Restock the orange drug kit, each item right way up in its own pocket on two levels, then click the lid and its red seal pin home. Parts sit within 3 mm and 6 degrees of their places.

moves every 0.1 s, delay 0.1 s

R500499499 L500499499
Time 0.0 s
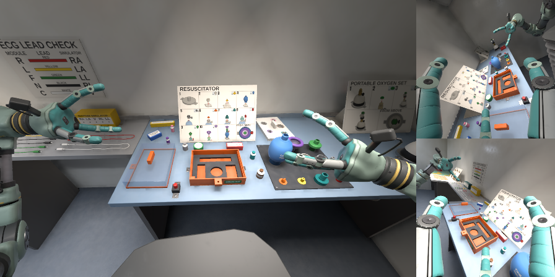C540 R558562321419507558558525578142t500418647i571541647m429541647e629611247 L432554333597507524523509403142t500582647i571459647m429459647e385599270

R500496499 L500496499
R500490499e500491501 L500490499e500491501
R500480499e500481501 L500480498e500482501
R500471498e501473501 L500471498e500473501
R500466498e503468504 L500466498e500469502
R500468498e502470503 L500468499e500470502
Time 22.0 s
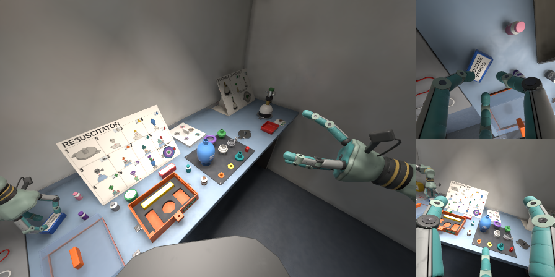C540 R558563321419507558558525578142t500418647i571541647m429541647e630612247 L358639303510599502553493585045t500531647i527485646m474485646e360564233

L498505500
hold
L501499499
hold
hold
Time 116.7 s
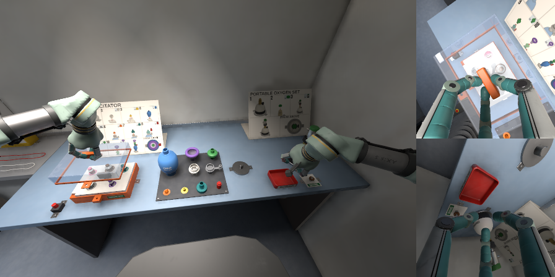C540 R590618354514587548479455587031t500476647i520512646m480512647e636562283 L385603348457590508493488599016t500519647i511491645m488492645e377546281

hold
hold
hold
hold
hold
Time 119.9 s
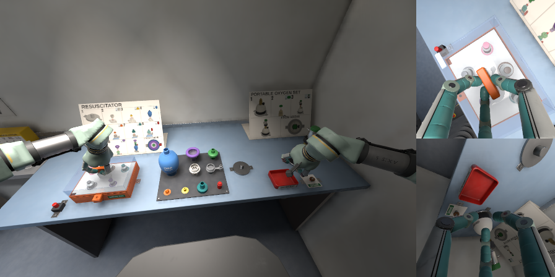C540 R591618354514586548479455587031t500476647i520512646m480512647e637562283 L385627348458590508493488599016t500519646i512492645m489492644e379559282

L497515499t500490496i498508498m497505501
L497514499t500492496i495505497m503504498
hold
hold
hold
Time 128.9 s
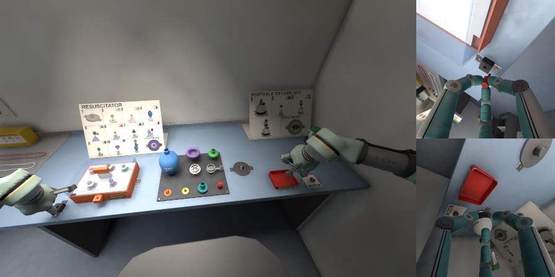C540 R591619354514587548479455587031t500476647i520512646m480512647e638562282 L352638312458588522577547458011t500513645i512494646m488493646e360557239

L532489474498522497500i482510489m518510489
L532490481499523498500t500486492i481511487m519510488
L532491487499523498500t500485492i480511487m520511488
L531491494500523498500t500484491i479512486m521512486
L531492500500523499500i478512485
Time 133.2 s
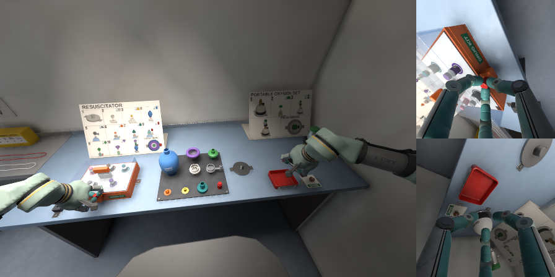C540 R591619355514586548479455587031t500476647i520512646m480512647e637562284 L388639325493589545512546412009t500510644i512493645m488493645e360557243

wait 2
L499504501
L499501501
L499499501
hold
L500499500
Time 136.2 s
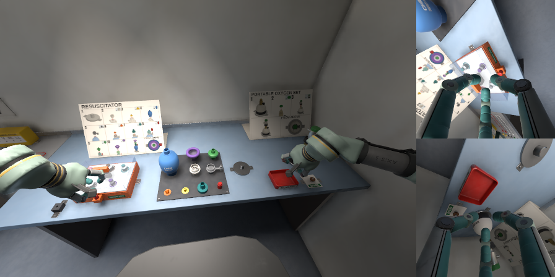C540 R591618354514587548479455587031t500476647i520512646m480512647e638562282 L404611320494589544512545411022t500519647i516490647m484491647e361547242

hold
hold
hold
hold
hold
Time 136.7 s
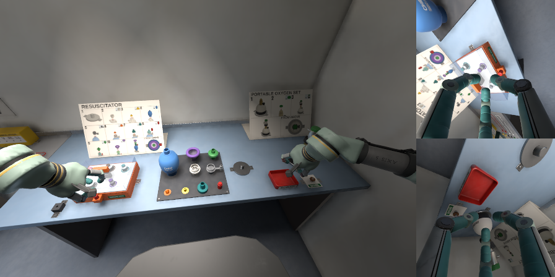C540 R591618354514587548479455587031t500476647i520512646m480512647e638562283 L404610320494589545512545411022t500519647i517490647m484491647e361547242

hold
hold
hold
hold
hold
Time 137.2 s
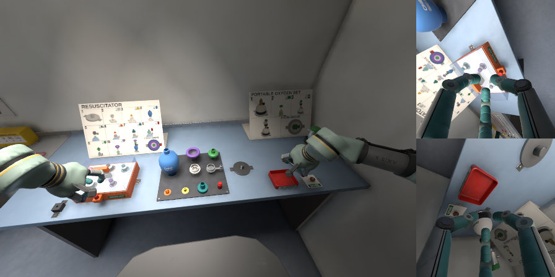C540 R591618354514587548479455587031t500476647i520512646m480512647e638562283 L404610320494589545512545411022t500519647i517490647m484491647e361547242

done
